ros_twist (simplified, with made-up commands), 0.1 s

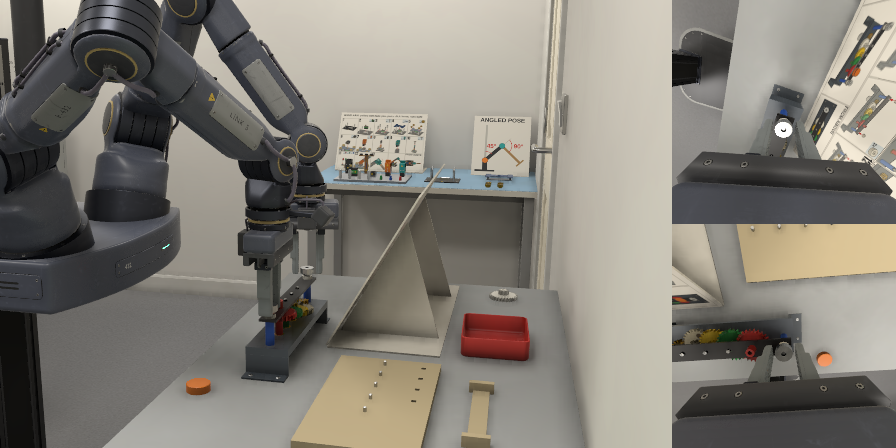R 429 -113 889, 0 0 -100, 2 -100 0, 31. L 430 112 891, 0 0 -100, 97 24 0, 31. Base. Camera 782 -1205 1257, -22 95 -21, 97 22 1

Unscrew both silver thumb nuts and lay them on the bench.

right_twist: {linear: {x: 0.000, y: 0.000, z: 0.000}, angular: {x: 0.01, y: 0.01, z: -2.01}}
right_gripper: {position: 0.031}
left_twist: {linear: {x: -0.005, y: -0.009, z: 0.003}, angular: {x: 0.01, y: 0.01, z: -2.09}}
left_gripper: {position: 0.031}
cmd_vel: {linear: {x: 0.000, y: 0.000}, angular: {z: 0.00}}
